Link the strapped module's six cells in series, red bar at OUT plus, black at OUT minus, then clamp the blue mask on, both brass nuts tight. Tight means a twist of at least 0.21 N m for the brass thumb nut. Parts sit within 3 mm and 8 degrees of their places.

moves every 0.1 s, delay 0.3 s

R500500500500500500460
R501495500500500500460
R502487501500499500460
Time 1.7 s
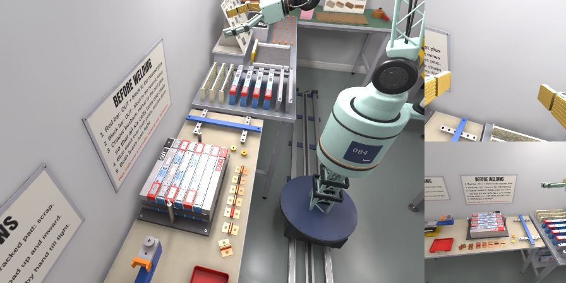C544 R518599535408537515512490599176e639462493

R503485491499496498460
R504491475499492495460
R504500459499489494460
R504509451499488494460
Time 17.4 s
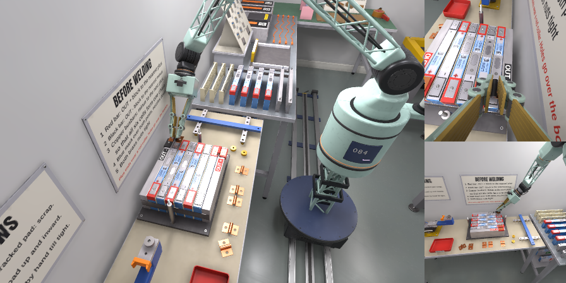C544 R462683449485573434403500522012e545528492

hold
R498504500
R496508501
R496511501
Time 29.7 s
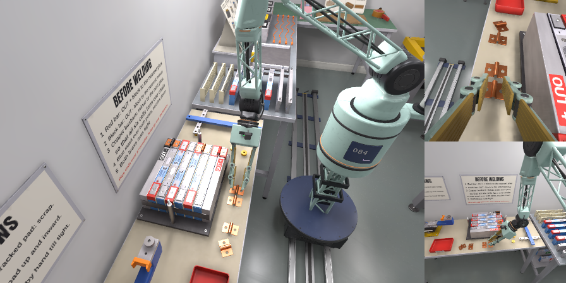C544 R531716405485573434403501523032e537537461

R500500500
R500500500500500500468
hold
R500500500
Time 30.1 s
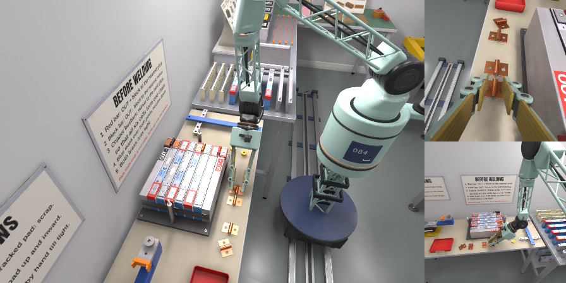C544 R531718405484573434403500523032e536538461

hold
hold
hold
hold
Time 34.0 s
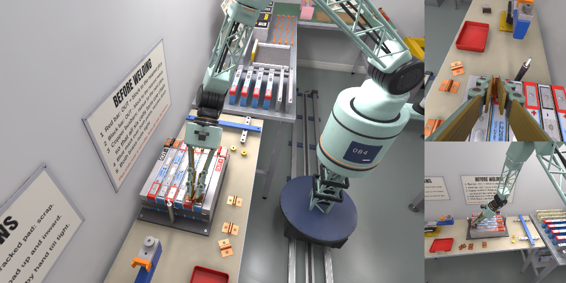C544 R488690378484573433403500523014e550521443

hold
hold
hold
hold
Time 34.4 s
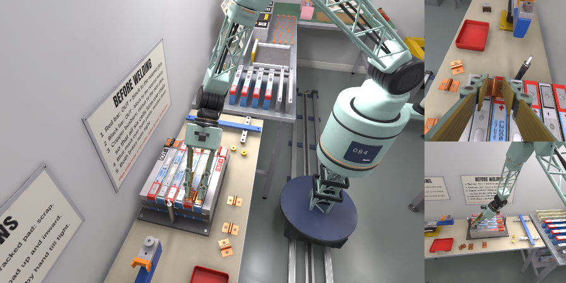C544 R488690378484573434403500523032e549521443

R500499500
hold
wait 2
R500493500
R501484500
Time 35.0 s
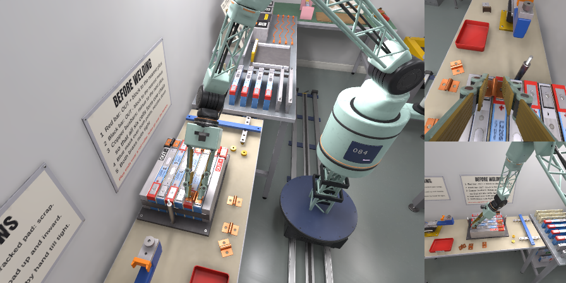C544 R488690378484573434403500523032e550521443

R503476499499501501500
R507474497498501502500
R521482491497501502500
R535493485496500501500
R544506481
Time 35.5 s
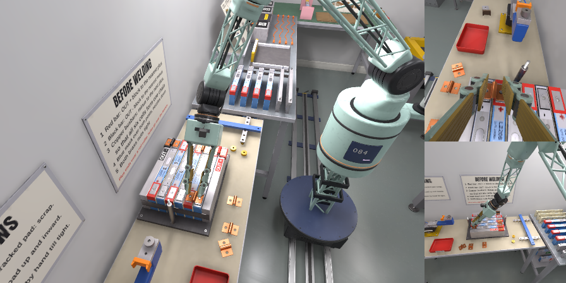C544 R489683378483572433403499524032e555514444

R545514480498499499500
R546519481499498498500
R543524482499498497500
R535533485
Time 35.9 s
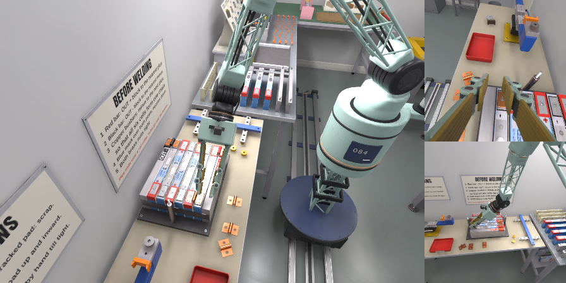C544 R506682371481570431403498525032e558511438

R525542489500500498500
R514545494501501499500
R506543498501501500500
R501534500501501500500
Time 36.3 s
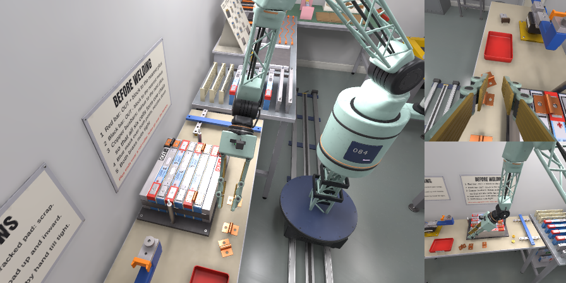C544 R521696364483570430403501525032e554520429

R499522501501501500500
R501509501501501500500
hold
R500501500
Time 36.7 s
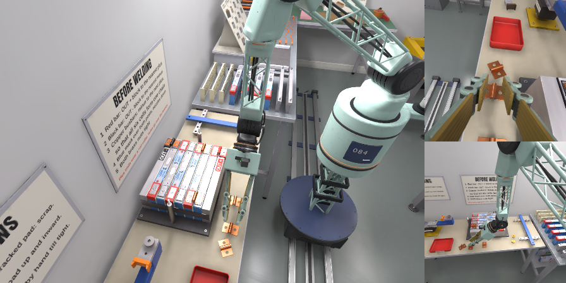C544 R523710364482570431403501526032e546533425

hold
hold
R499503497
R498507494
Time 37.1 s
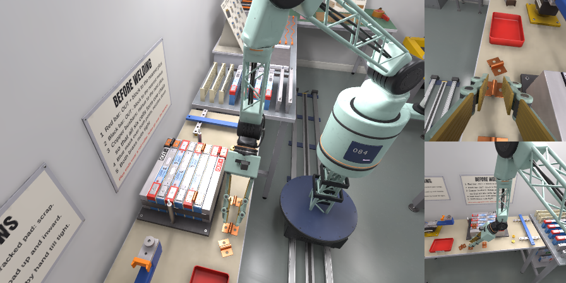C544 R523711364481571432404500527032e546533424

R498512493
R499512494
R500510496
R500509498
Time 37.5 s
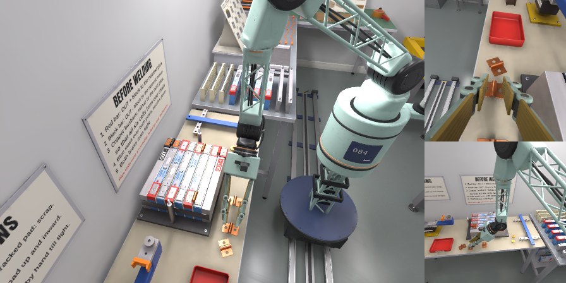C544 R522713362481571432404500527032e545536422

hold
hold
hold
R500500500501500500468
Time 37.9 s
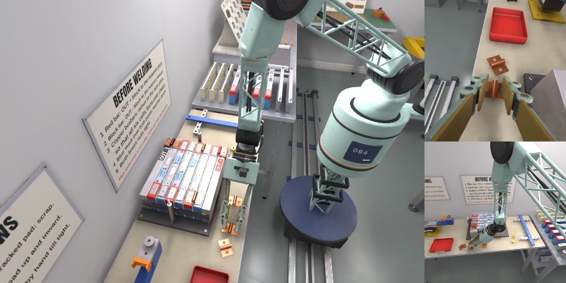C544 R522717361481571432404500527032e543540421

hold
R500500500
hold
hold
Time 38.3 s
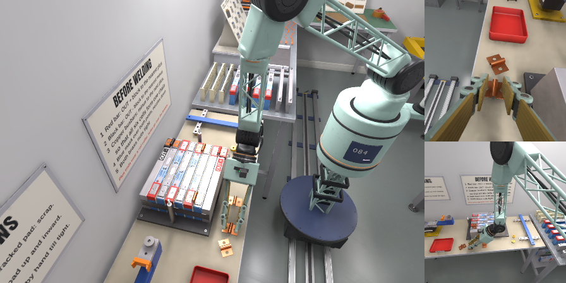C544 R522717361481571432404500527032e543539420

hold
hold
hold
R500492500
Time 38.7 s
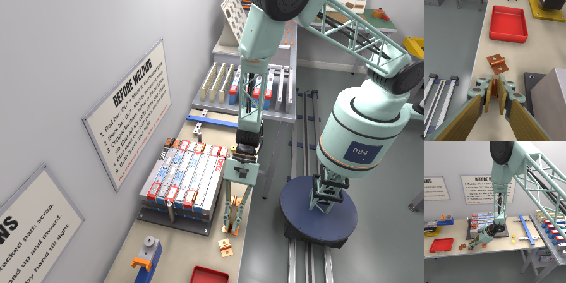C544 R522717361481571432404500527012e543539420

R500481500
R499467501500500500500
R497458501
R494452503
R489450505500498500500
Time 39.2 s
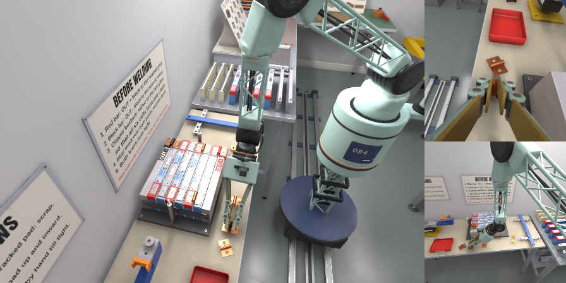C544 R522710361481571432404500527012e547532422

R481452508
R473457511
R464466515499499499500
R457476517
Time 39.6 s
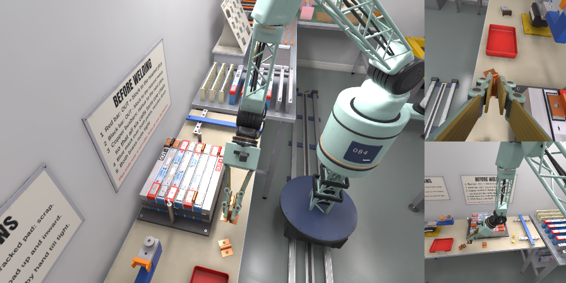C544 R518692363481571433403499526012e559514428

R452488519500499500500
R452497520
R451503520
R451505520499501502500
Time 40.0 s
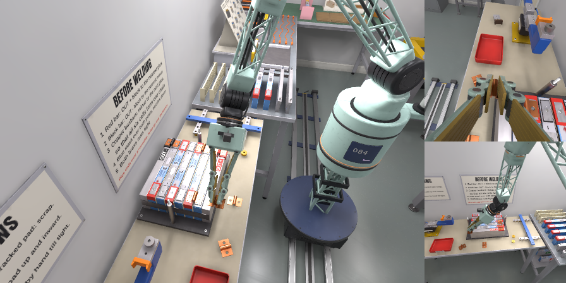C544 R503679369484572432403501524012e560510438

R454507519
R459509517
R470510512500501502500
R482510507
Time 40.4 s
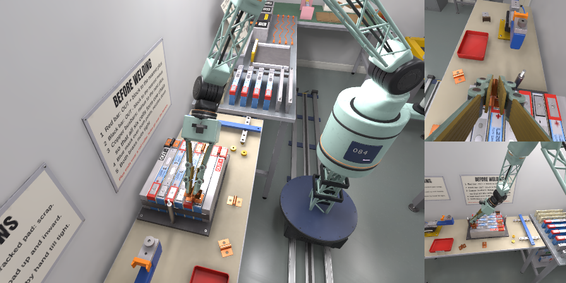C544 R482680378485572432403501523012e551518446

R493506502
R499501500500501501500
R501499499
hold
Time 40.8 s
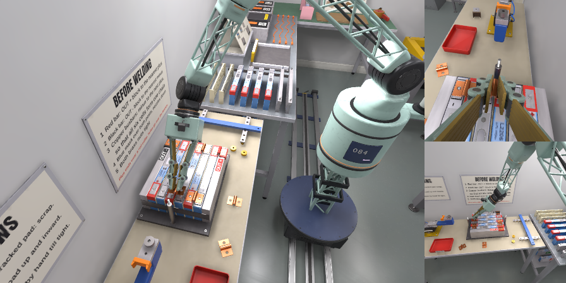C544 R471685382485572432403501522012e546524449

hold
hold
R500505500
R500509500
